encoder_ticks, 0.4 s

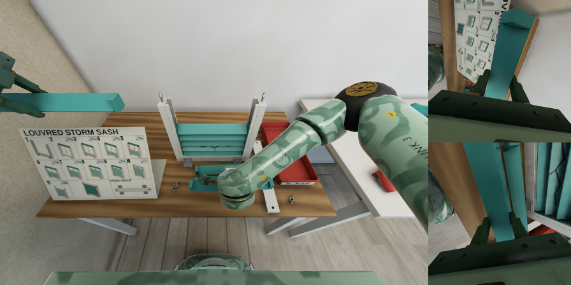R joints 100 12 -125 126 -161 95 7, 380 -60 823, 43 -6 -90, 90 2 43, 42. L joints 136 84 -102 116 -124 109 -93, 456 421 1118, 42 0 -91, 91 0 42, 42. Torso joints 290. Base. Head 0 50. Camera 163 0 1321, 64 0 -77, 0 -100 0
3182,2180,631,3477,220,3124,2132,42,3591,3002,892,3369,638,3283,994,42,290,0,0,2048,2047,2617

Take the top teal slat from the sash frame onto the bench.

3143,2122,522,3415,179,3039,2246,32,3592,3002,892,3368,639,3284,994,33,290,0,0,2048,2049,2617
